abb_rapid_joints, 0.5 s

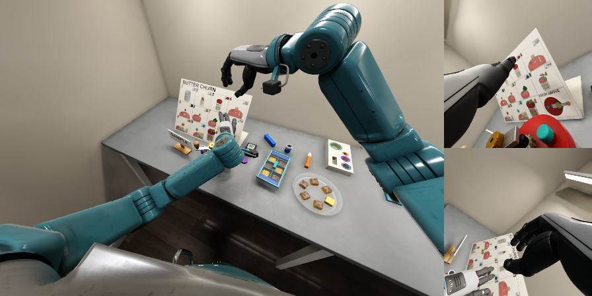R joints 75 13 -47 102 52 -72 16, 508 65 422, 33 31 -89, 51 74 44, 26, tips 16 26 125, 24 67 125, 7 67 125. L joints 35 8 -48 102 -29 -88 60, 553 93 184, 45 14 -88, -84 -27 -47, 30, tips 55 -104 74, 27 -143 97, 4 -153 102. Torso joints 428. Base. Head 12 47. Camera 112 16 604, 67 14 -73, 20 -98 0
T_ROB_R: MoveAbsJ [75.3,12.8,-47.2,101.9,51.6,-71.5,16.5], vmax, fine, tool0;
T_ROB_R: g_MoveTo 26.5;
T_ROB_R: Set_thumb [15.7,25.9,124.6];
T_ROB_R: Set_index [23.7,67.4,125.5];
T_ROB_R: Set_middle [6.6,67.3,125.0];
T_ROB_L: MoveAbsJ [35.4,7.6,-47.8,101.9,-28.9,-88.1,59.8], vmax, fine, tool0;
T_ROB_L: g_MoveTo 29.6;
T_ROB_L: Set_thumb [55.2,-103.8,74.2];
T_ROB_L: Set_index [26.7,-143.3,97.1];
T_ROB_L: Set_middle [3.9,-153.4,101.7];
Set_torso [428.1];
Set_base [0.0,0.0,0.0];
Set_head [11.5,47.0];

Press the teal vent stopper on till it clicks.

T_ROB_R: MoveAbsJ [75.2,12.8,-47.3,101.9,51.6,-71.5,16.5], vmax, fine, tool0;
T_ROB_R: g_MoveTo 26.1;
T_ROB_R: Set_thumb [15.5,26.1,124.6];
T_ROB_R: Set_index [23.5,66.9,125.3];
T_ROB_R: Set_middle [6.6,67.5,124.9];
T_ROB_L: MoveAbsJ [32.0,22.3,-37.8,120.4,-17.7,-91.5,52.6], vmax, fine, tool0;
T_ROB_L: g_MoveTo 29.8;
T_ROB_L: Set_index [26.8,-143.4,96.8];
T_ROB_L: Set_middle [3.9,-153.6,101.5];
Set_base [0.0,0.2,0.0];
Set_head [11.4,47.0];
